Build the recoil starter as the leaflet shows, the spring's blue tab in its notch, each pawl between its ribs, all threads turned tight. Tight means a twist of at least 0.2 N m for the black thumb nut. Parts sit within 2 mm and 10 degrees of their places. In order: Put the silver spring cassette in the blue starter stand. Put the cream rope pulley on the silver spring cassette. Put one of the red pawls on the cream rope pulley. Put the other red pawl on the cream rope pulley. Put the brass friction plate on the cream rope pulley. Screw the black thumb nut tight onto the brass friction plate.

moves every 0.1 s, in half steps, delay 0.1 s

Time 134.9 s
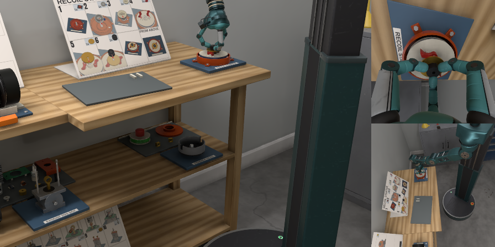C523 R531619721496599517476483596022t500480636i517510636m484509636e543541667

R499500504501618501500
R500498503501620501500
R500498503501618501500
R500500503503618500500
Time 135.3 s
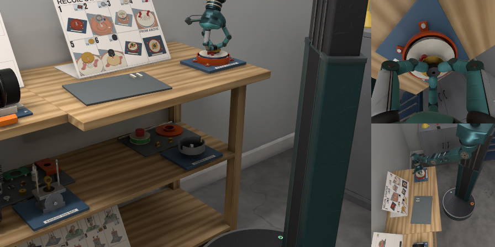C523 R531619721510599514556483581022t500480636i517510636m484509636e547545664

R500500503503618500500
R500498503501618499500
R500500503501618499500
R501500501501618499500
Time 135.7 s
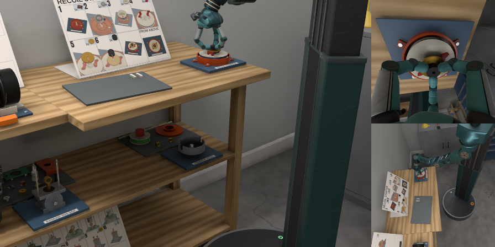C523 R531619721517599501598483511022t500480636i517510636m484509636e550554657

R501498501501618499500
R501498501500618500500
R501498501501614499500
R501498501501576499500
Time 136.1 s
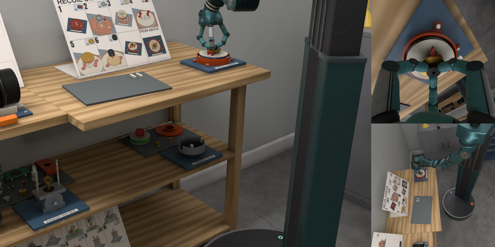C523 R531619721513598488573483434022t500480636i517510636m484510636e549559651

hold
R500498500500506500500
hold
hold
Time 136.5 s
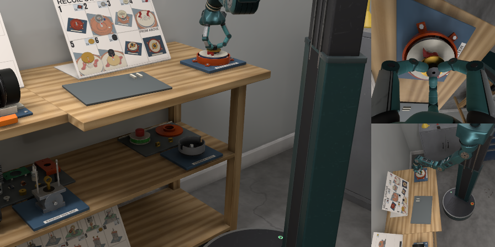C523 R531619721508599485546483413022t500480636i517510636m484510636e549561649

R500498500499496499500t500510493i487492491m514491489
R500498500499490499500t500504498i495497497m506496497
R500498500499474499500t500499500i500500501m500500501
R500498500499454499500i501500500m499500500
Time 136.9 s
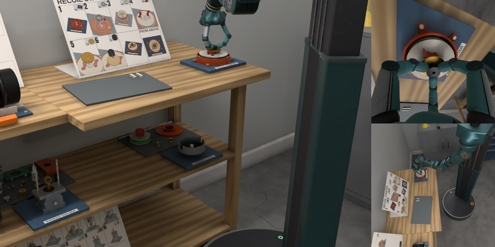C523 R531619721508599486548483414023t500480636i517510636m483510636e549561649

R501500499497426500500t500497500i501501500m499501500
R501502499497402500500t500497500i501501499m499501499
R501502499499390501500t500496500i503502499m498501499
R499502499499388501500i502501500m498501499
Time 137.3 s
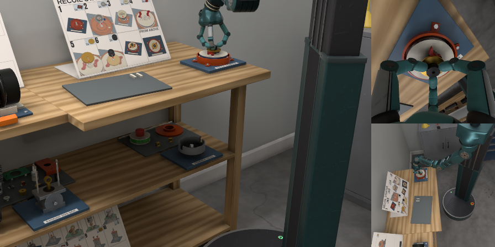C523 R531619721515598491582482445027t500478636i519511637m481511637e550559652

R499500499499390501500m498501499
R499500499499390501500
R500500497499392501500
R499500499499392499500
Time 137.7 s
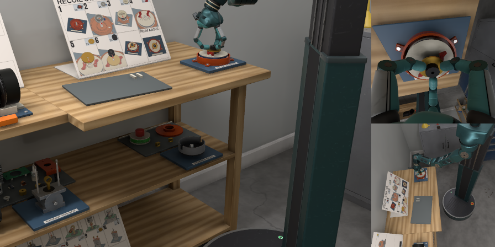C523 R531619721517598504596482520032t500476636i521512636m479512636e550553658

R500500500499392499500
R500500500500392500500
R499500499499392501500
R499500499500392500500
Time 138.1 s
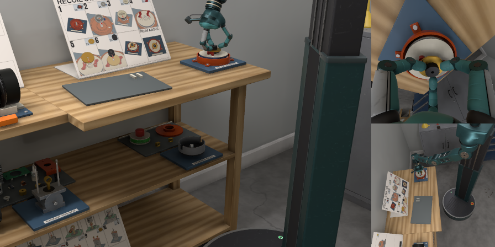C523 R531619721510598515554482582032t500476636i521512636m479512636e547545664

R499500499500392500500
R499500499500398500500
R499500499499436499500
R499500499499474499500t500499501
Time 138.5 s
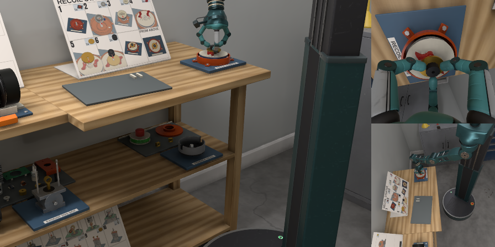C523 R531619721495598517476483596032t500476635i521512636m479512636e543540667

hold
R500500500t500500501
Rt500502501i499499500m501499501
Rt500507501i496498500m506497501
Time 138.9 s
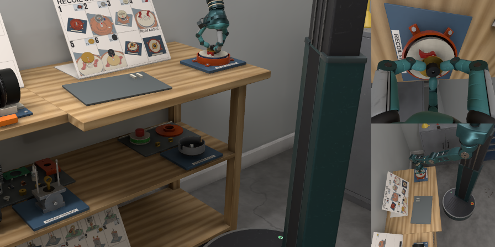C523 R530619721495599516471483594032t500475636i521512636m479512636e543539667

R500500500501502501500t500510500m509495500
R499500501501504501500t500504500i496497500m505497500
R499500501500508500500t500499499i499500500m501499499
R497502503500524500500t500503497i494496496m507496495
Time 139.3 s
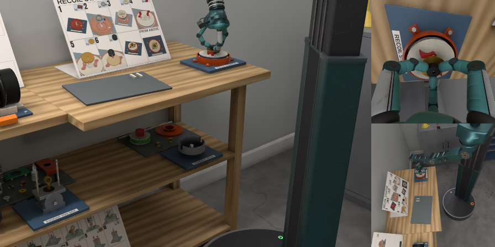C523 R531619721495599517473483595024t500480638i518511637m482510638e543540667

R499502501500546500500t500509493i487493490m514492489
R499500501500574500500t500514491i483490486m519489485
R499500501500598500500i484491488m518490486
R499498501503612500500t500510494i487492491m514492490
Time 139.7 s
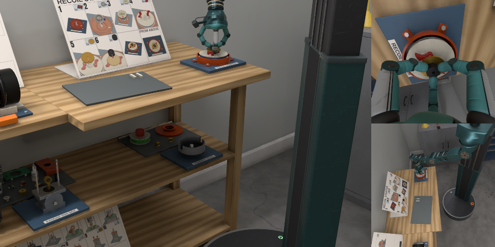C523 R531620721501599517503483599022t500480636i517510636m484509636e545540667

R500498503503614500500
R500498503501616501500i488493492m513492491
R500500503501616501500
R500498503501616499500i486492490m514491489
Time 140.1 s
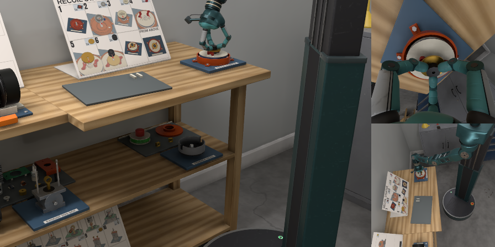C523 R531619721513599511574483565022t500480636i517510636m484509636e548548662

R500498503501616499500t500512493i485491489m516490488
R501500501500616500500t500512492i484490488m517490486
R501500501501616501500i484490488m517489486
R503500500501618499500m518489486
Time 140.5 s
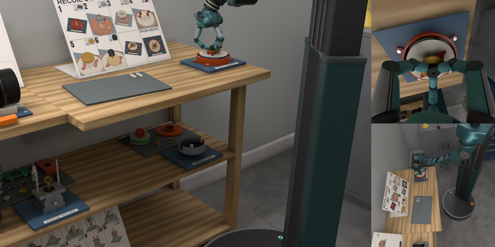C523 R531619721517598498598483491022t500480636i517510635m483510637e550555656

R500500500501614499500
R497500500501580499500i486491489m518489485
R497500500501536499500t500514491i487492490m518488485
hold
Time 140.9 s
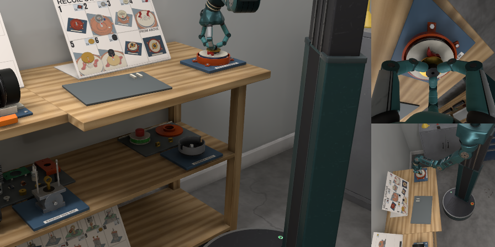C523 R531619721511599488567483428022t500480636i516509635m482510637e549560650

hold
R499500499499502499500t500512492i486491490m519488484
Ri486491490m519488484
R500500497499508499500i486491490m519488484
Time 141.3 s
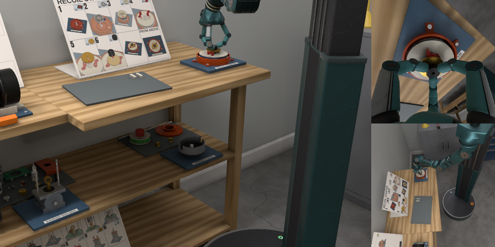C523 R531619721511599488565483426022t500481636i516509635m482510637e549560650

R500500497500514500500i486491490m519488484
R500500497500518500500i486491490m519487484
R500500497499522499500i486491490m519487483
R499500499499524499500i486491490m519487483
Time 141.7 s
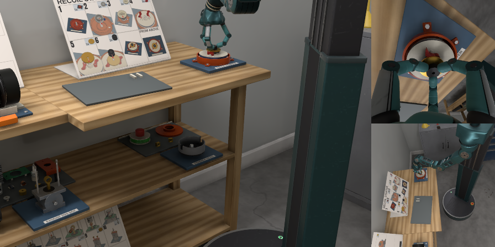C523 R531619721510599487558483421022t500481636i516509635m483510637e549560650

R499500499499524499500m518488484
R500500500500518500500i485491490m518488484
Rm518488484
Ri486491490m518487484
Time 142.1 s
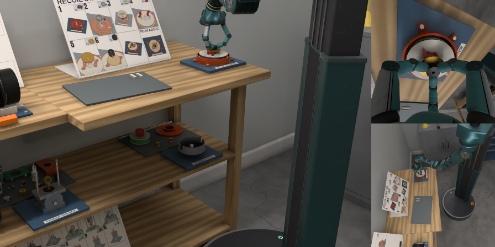C523 R531619721508599485548483414022t500480636i516509635m483510637e549560649

Ri486491490m518487484
Rt500511494i488492492m515489487
Rt500505497i494496497m507495495
R500500500499502499500t500499500i499500500m500500501
Ri501500500m499500500
R497500500499500499500t500498500i502501500m499501500
